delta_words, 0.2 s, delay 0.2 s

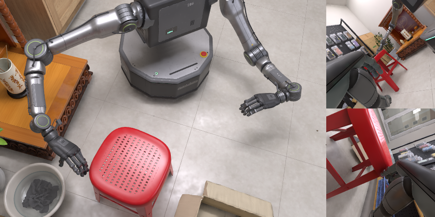R -373 1326 401, 6 81 -58, 93 -26 -27, 114, tips 18 -13 147, 25 124 148, 5 125 149, -15 125 145, -33 123 122. L 478 1377 731, -58 77 -27, 77 63 13, 62, tips 18 -15 148, 25 -96 149, 5 -96 149, -15 -96 145, -33 -98 130. Camera 1685, 2 88 47, 100 -3 0

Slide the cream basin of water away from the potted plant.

R right 26 up 1 near 13 tipaway 0t500500500r500500500 L right 0 open 1t500500500i500499500r500500500
